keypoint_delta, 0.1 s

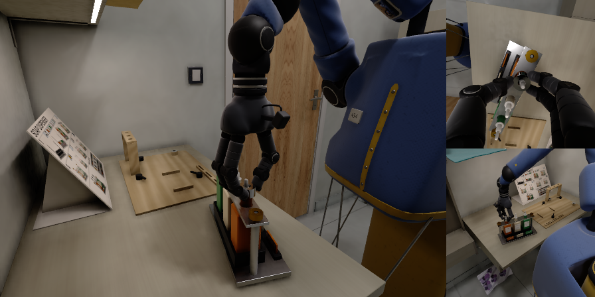R 49 218 430, 1 100 -2, -83 0 -55, 23, tips 0 -23 176, 15 22 177, -15 21 177. Base. Camera 401, 0 31 95, 100 0 0

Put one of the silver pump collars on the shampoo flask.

R501502500489500493513500509t500516494i500488496m500487496 B500500500
